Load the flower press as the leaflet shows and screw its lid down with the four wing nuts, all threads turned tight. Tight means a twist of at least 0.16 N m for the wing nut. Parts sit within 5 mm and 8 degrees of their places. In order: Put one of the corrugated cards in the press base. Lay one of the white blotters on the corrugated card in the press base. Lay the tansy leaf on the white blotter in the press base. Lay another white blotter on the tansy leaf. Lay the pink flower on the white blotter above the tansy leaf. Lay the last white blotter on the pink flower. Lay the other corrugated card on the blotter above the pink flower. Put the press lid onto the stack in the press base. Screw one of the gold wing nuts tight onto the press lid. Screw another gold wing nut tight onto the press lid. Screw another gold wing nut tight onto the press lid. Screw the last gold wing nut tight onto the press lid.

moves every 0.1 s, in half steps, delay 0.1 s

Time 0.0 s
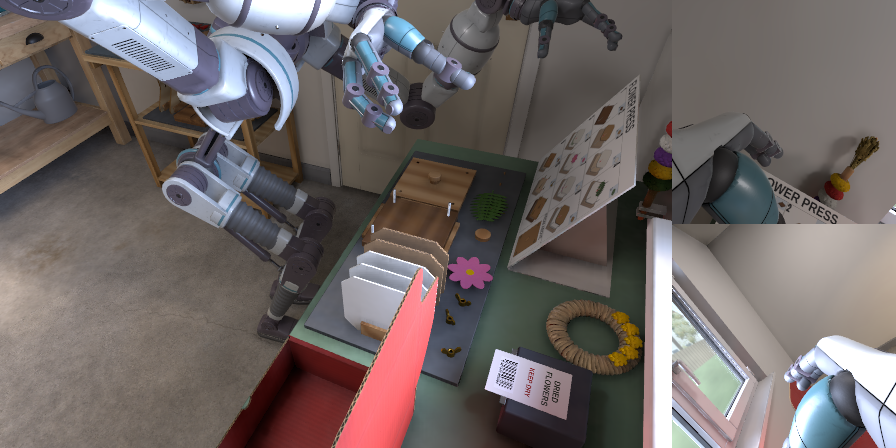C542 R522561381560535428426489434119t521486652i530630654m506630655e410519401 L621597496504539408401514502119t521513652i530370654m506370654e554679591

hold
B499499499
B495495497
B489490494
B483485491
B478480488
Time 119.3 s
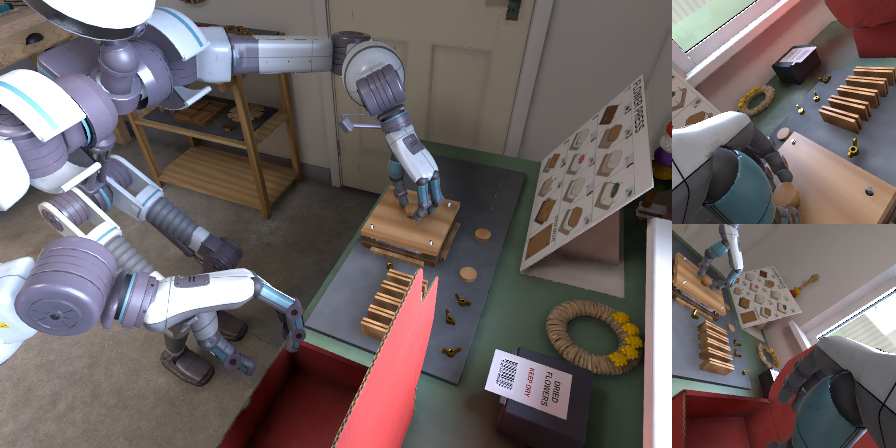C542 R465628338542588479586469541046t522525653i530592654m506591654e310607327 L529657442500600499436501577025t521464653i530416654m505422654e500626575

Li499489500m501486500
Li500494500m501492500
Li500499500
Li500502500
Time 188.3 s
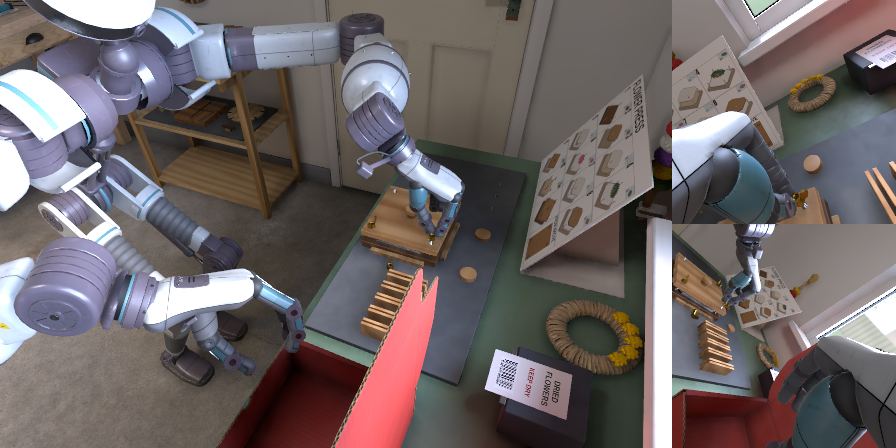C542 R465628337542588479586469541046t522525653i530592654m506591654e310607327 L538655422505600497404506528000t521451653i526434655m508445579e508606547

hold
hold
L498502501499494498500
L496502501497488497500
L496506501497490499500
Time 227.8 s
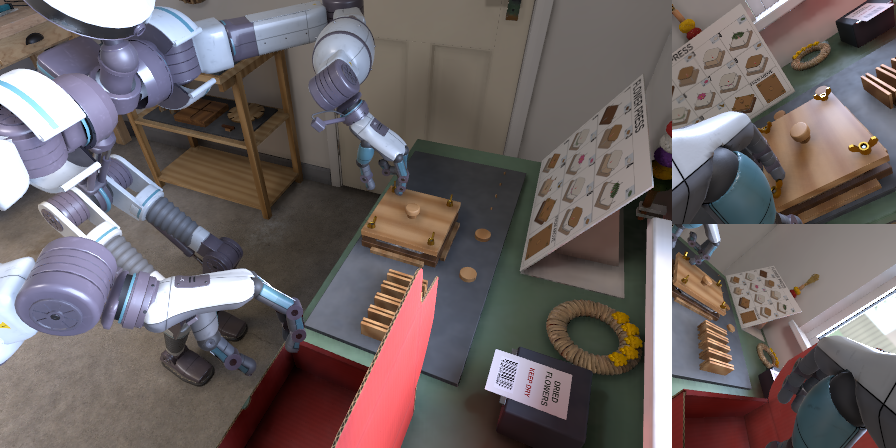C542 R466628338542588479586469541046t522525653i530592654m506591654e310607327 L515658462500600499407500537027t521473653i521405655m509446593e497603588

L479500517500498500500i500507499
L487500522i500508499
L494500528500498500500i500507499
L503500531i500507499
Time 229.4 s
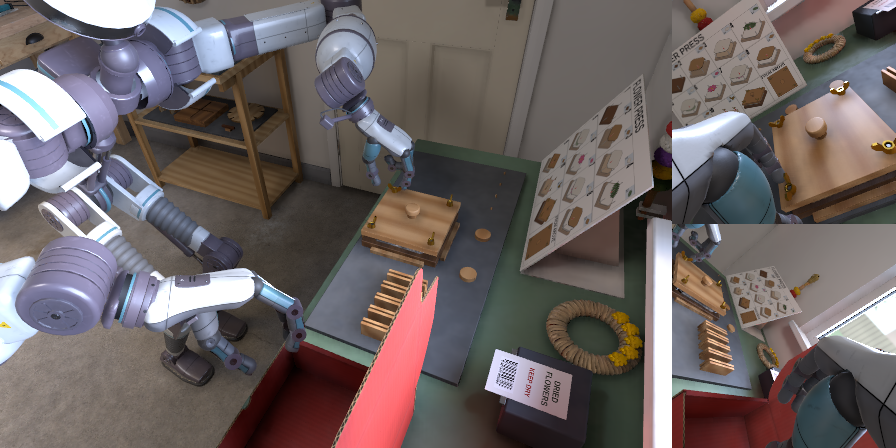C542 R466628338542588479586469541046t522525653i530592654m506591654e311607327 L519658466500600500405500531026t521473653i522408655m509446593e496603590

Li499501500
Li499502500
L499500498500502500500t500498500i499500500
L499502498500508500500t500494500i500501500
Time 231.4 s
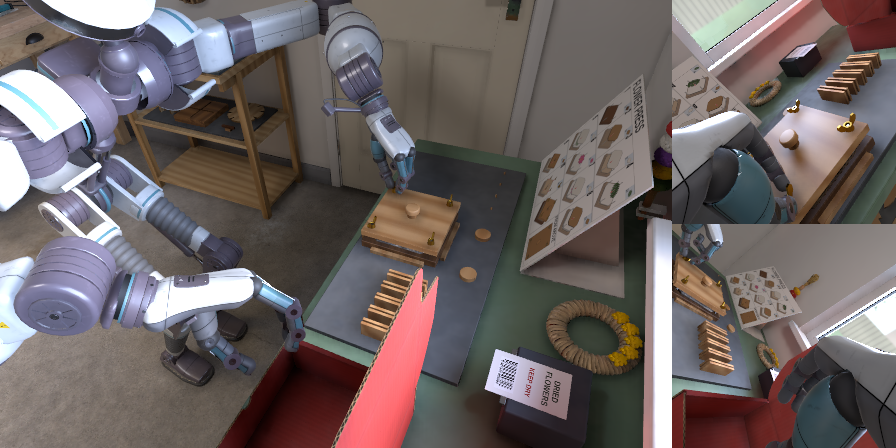C542 R465628338542588479585469541046t522525653i530592654m506591654e310607327 L521658464505600493438508578000t523453651i524422654m509446581e490604602

L503502501500530500500t499498500i501504499m500500503
L503502501500532500500t499497500i501505499
L503502501498532501500t499496499i501505499
L503502501498532501500t499495499i501506499
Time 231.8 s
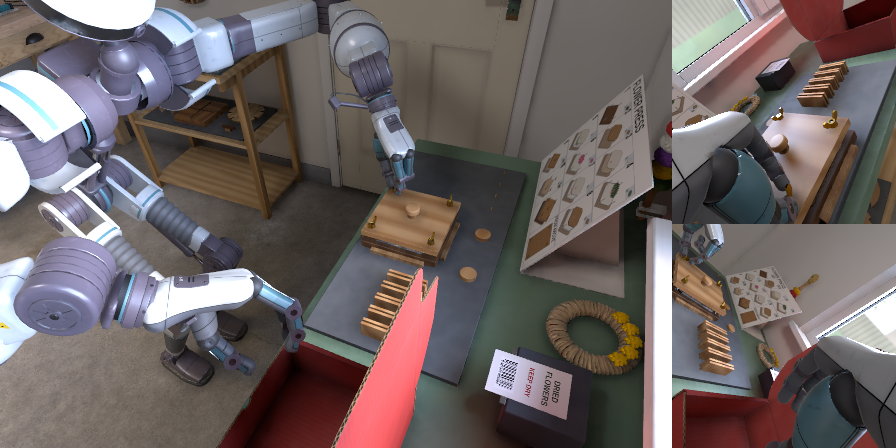C542 R465628338542588479586469541046t522525653i530592654m506591654e310607327 L522658464504600493457509590000t524454652i524422654m509446583e488604604

L502502499500532500500t499493498i501508498m500499499
L502502499500532500500t498493498i501509498
L502502499501532502500t498492497i502510497m500499498e506498489
L502502499501532502500t497491497i502511497
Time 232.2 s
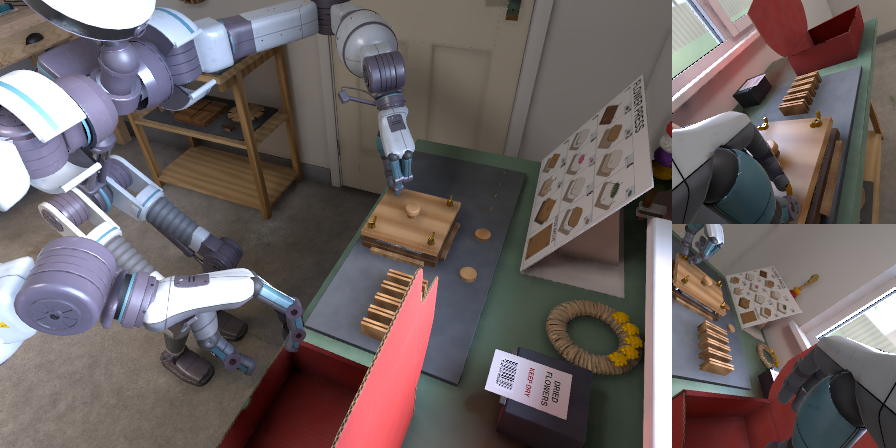C542 R465628338542588479586469541046t522525653i530592654m506591654e311607327 L522658464503600491477509597000t525453652i523422654m509445582e488604604

L502502499500530500500t497490497i502512497m500500498
L500502500500524500500t496489496i502513496m500500498
L500502500500518500500
L499502498501512502500
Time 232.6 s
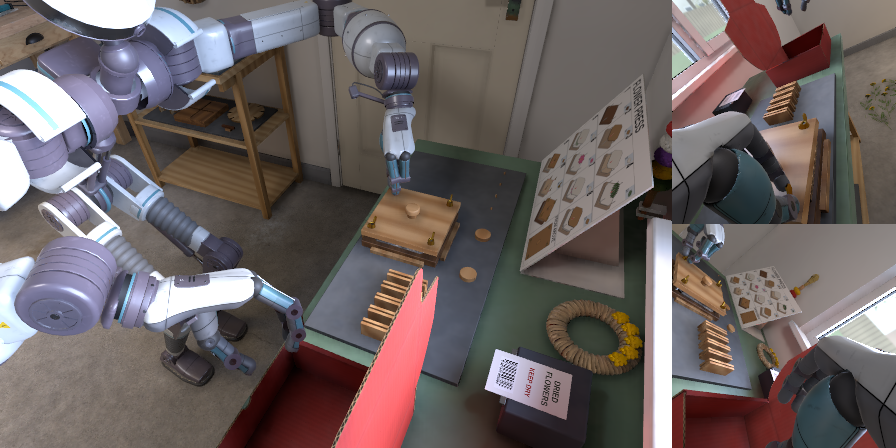C542 R465628338542588479586469541046t522525653i530592654m506591654e311607327 L522658464501600491495509600000t526452652i524423654m509445580e490605602

L499502498500512500500
L499502498500512500500
L500502500500512500500
L500500500500500500500
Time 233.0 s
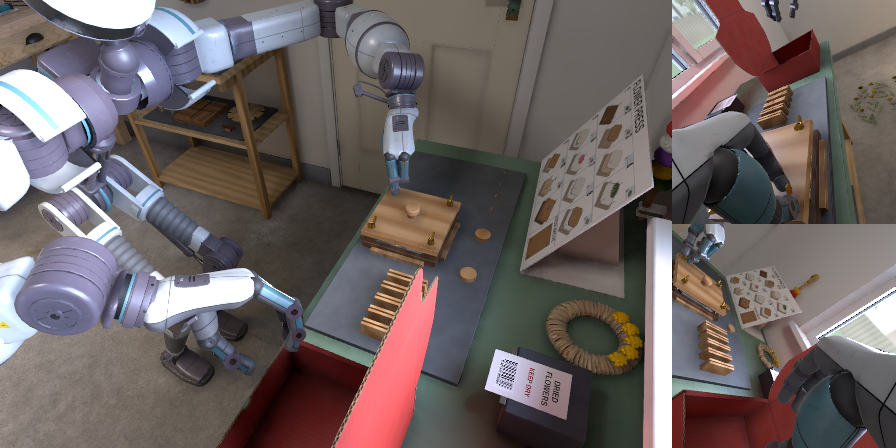C542 R465628338542588479586469542046t522525653i530592654m506591654e311607327 L522658464500600491502509600000t526452652i524423654m509445580e490606601

hold
Lt494489496i502513496m500500499
hold
Lt497489496
Li502512497
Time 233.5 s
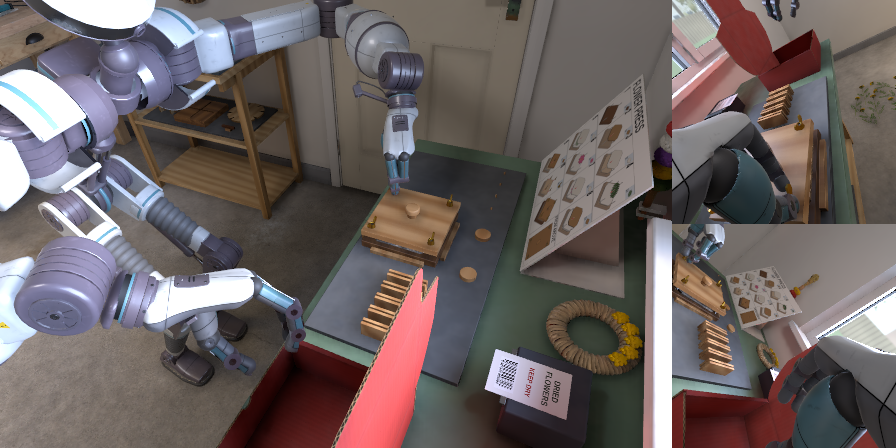C542 R465628338542588479586469541046t522525653i530592654m506591654e310607327 L522658464501600491501509600000t526452652i524423654m509445579e490606601

L500500500500496500500t499495499i501506499
L500500500500488500500t500501500i500499500
L500498500500482500500
L500492500500476500500
L501478502499476498500t499503501i500499500
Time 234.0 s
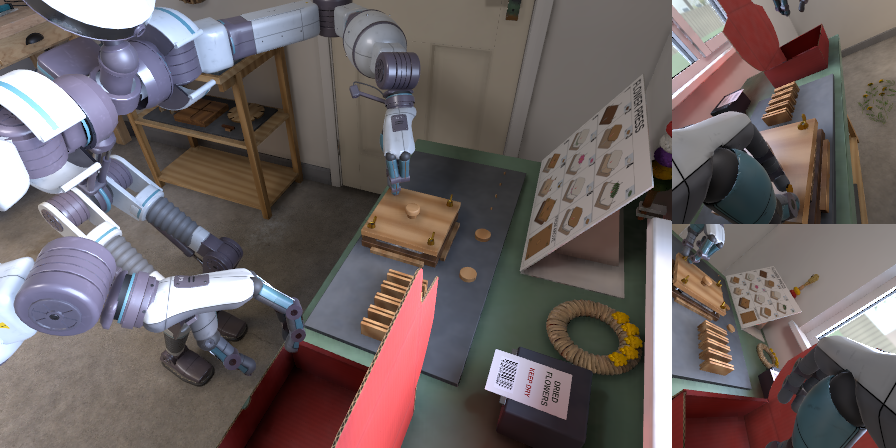C542 R465628338542588479586469541046t522525653i530592654m506591654e310607327 L522658464501600492493508599000t527451651i523422654m509445579e490605602

L502458506497480499500t499503500i500498500
L511438524490480497500t498509501i499494500m500501504e476478533
L527422548482474492500t497515501i499490500m500500507
L541428572473466487500t496518501i498487500m500500507
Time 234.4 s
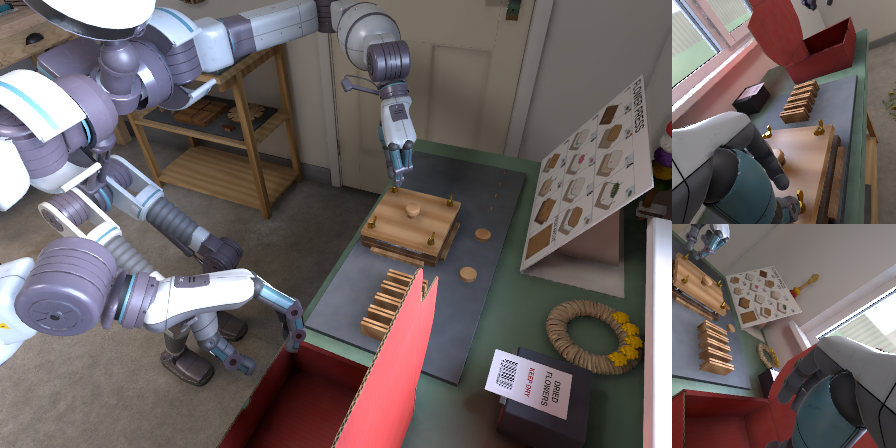C542 R465628337542588479586469541046t522525653i530592654m506591654e310607327 L523651465503599490478511597003t526455652i523420654m509445579e487602605

L546454587466460485500t497518501i498486501m499500508
L553480593465458486500t498515500i499487500m499500507
L556498596465458486500t499514500i500488500m500501506
L547508585473468487500t499511500i500491500m500500503
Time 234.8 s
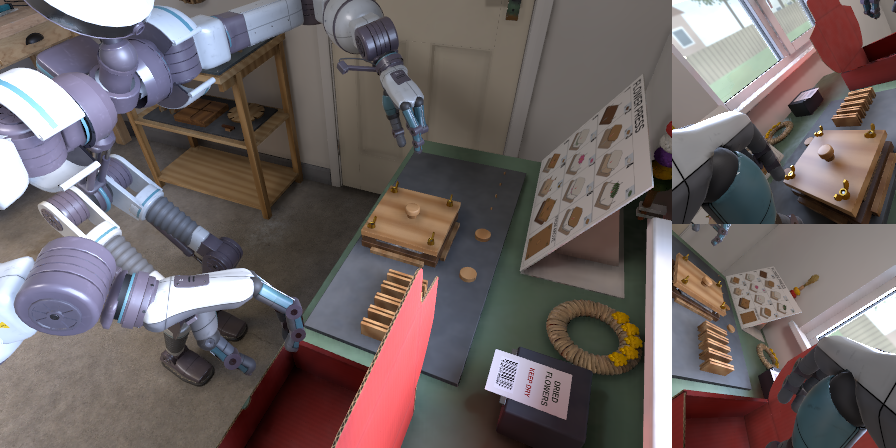C542 R465628338542588479585469542046t522525653i530592654m506591654e310606327 L533639481517594472456533584031t522476653i521403655m508445589e472603624

L536510565484480491500i500495500
L523506538492490495500i500499500
Li500501500
hold
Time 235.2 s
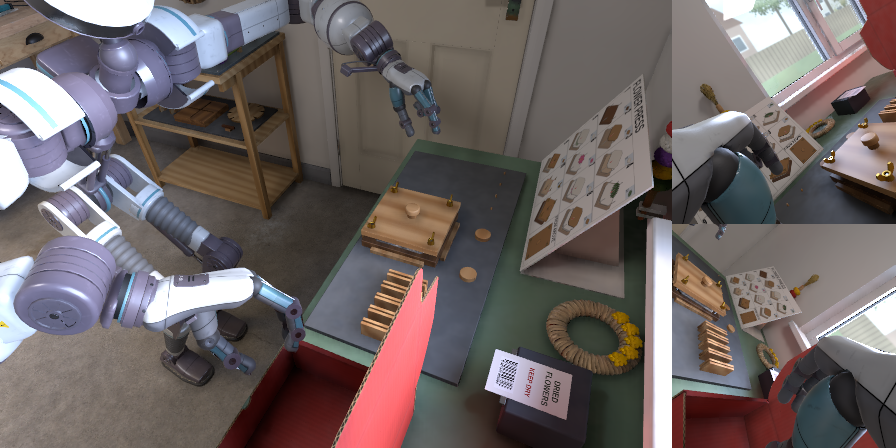C542 R465628338542588479585469541046t522525653i530592654m506591654e310606327 L541640494529588463446547570046t521487653i521395654m508446592e460604634

Li500501500
L500500500
hold
hold
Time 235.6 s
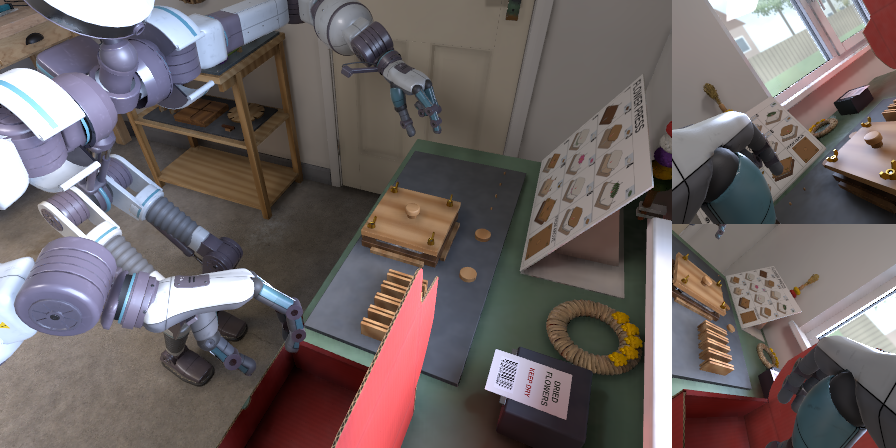C542 R465628338542588479586469541046t522525653i530592654m506591654e310606327 L541640494529588463446547570046t521487653i521396654m508446592e460605634

hold
hold
hold
hold
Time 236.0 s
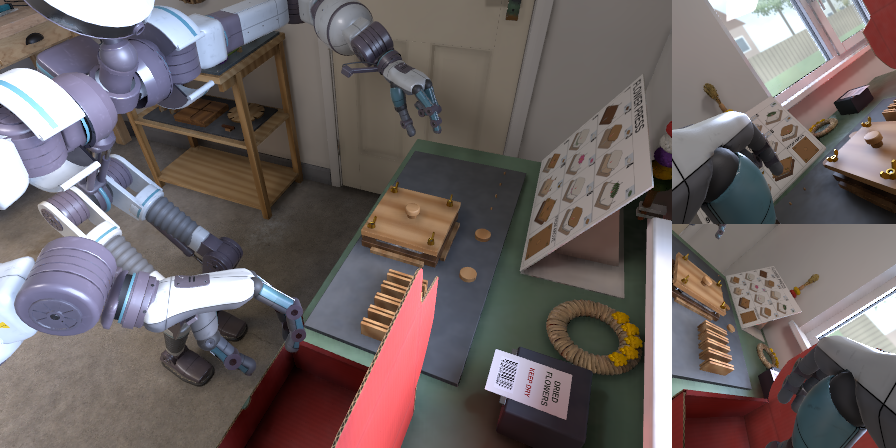C542 R465628338542588479586469541046t522525653i530592654m506591654e310606327 L541640494529588463446547570046t521487653i521396654m508446592e460605634

hold
hold
hold
hold
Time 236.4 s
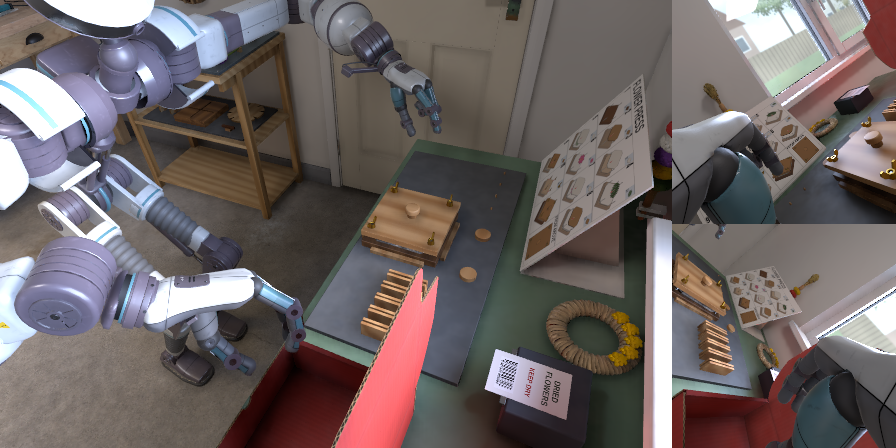C542 R465628338542588479586469541046t522525653i530592654m506591654e310606327 L541640494529588463446547570046t521487653i521396654m508446592e460605634

done
